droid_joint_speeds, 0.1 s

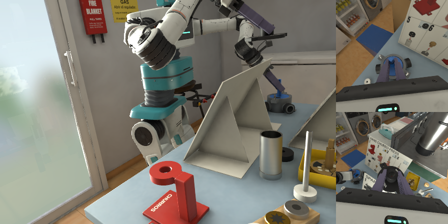R joints 71 50 -36 129 -117 99 47, 502 -196 373, 73 18 -66, 24 -97 0, 39. L joints 91 22 -111 107 -131 87 119, 531 132 103, 56 27 -78, 44 -90 0, 17. Torso joints 385. Base. Camera 564 -1017 386, -46 84 -31, 89 44 -12

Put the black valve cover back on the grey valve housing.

[0.00, 0.00, 0.00, 0.00, 0.00, 0.00, 0.00, 0.76, 0.00, -0.01, 0.00, -0.01, 0.01, 0.01, 0.00, 0.64, 0.000, 0.000, 0.000, 0.00]
